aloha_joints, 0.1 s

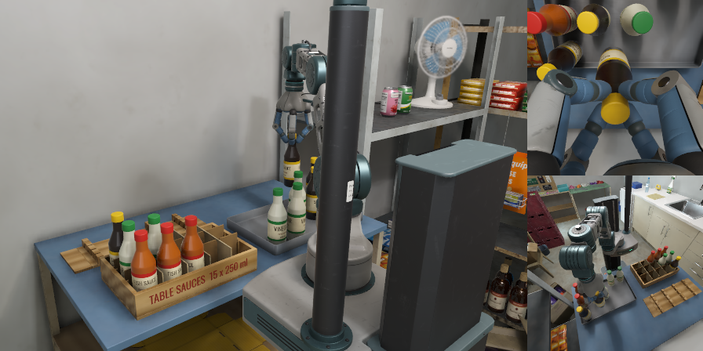R joints 47 -20 23 69 -4 88 -69, 554 -313 272, 1 0 -100, 70 72 1, 19, tips 0 -19 155, 19 0 156, 0 19 156, -19 0 156. Torso joints 588. Base. Camera -470 641 613, 73 -60 -32, -63 -78 1
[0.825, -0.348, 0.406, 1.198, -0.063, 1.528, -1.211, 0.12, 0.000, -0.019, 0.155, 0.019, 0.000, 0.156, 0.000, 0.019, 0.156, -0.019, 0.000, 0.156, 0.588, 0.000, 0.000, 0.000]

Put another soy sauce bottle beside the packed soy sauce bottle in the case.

[0.782, -0.368, 0.301, 1.275, -0.205, 1.562, -1.007, 0.02, 0.000, 0.005, 0.140, -0.020, 0.000, 0.126, 0.000, -0.020, 0.126, 0.020, 0.000, 0.126, 0.589, 0.000, 0.000, 0.000]
